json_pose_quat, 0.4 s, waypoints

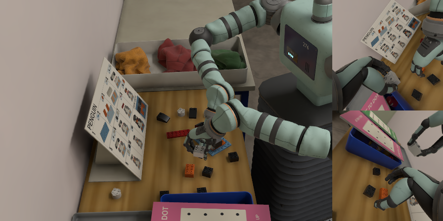R 480 99 105, -1 -1 -100, 81 59 -1, 56, tips 12 5 105, 20 73 106, 5 73 105. L 545 173 205, 0 0 -100, -80 60 0, 26, tips 12 -19 104, 21 -57 106, 5 -58 105. Base. Camera 857 950 1083, -21 -73 -65, -94 33 -7
{"right": {"position": [0.480, 0.099, 0.105], "rotation": [0.000, -0.453, -0.891, 0.007], "gripper": 0.056, "thumb": [0.012, 0.005, 0.105], "index": [0.020, 0.073, 0.106], "middle": [0.005, 0.073, 0.105]}, "left": {"position": [0.545, 0.173, 0.205], "rotation": [0.003, 0.447, -0.894, 0.001], "gripper": 0.026, "thumb": [0.012, -0.019, 0.104], "index": [0.021, -0.057, 0.106], "middle": [0.005, -0.058, 0.105]}, "base": [0.000, 0.000, 0.000]}

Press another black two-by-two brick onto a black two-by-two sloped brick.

{"right": {"position": [0.489, 0.113, 0.047], "rotation": [0.000, -0.369, -0.930, 0.000], "gripper": 0.055, "index": [0.021, 0.074, 0.106], "middle": [0.006, 0.073, 0.105]}, "left": {"position": [0.543, 0.172, 0.203], "gripper": 0.011, "thumb": [0.015, -0.042, 0.097], "index": [0.019, -0.045, 0.102], "middle": [0.005, -0.046, 0.101]}}
